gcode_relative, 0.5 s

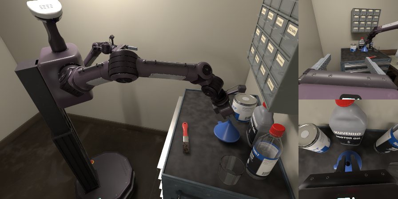R 652 -602 123, 47 -27 -84, -55 -84 -4, 16. L 459 90 283, 62 -78 -7, -79 -61 -9, 110. Camera 117 -932 636, 32 75 -57, 89 -45 -9

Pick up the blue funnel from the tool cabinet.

T1 G91 G1 X-25.4 Y76.0 Z20.5 A14.0 B-10.1 C3.1 S9.8
T2 G91 G1 X-0.3 Y0.2 Z0.1
